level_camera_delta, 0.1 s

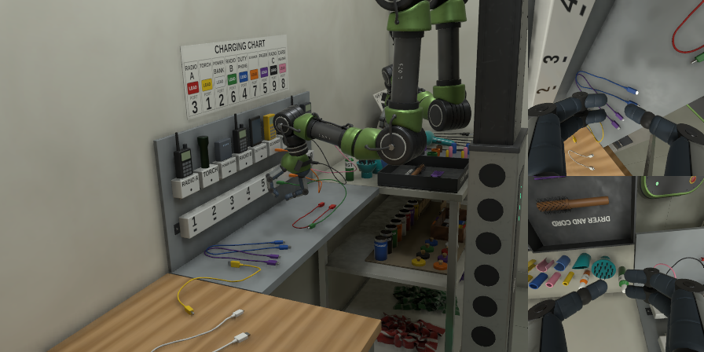R 452 428 2087, -20 97 10, -49 -1 -87, 21, tips 0 -19 129, 12 19 131, -12 19 131. L 19 511 1553, -45 89 -5, 89 46 9, 21, tips 0 19 129, 12 -19 130, -12 -19 131. Base. Camera 646, -2 27 96, 100 6 0

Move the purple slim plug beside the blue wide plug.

R500500500500500500501t500500500i500500500m500500500 L490524463505456480501t500500500i500500500m500500500 B500500500
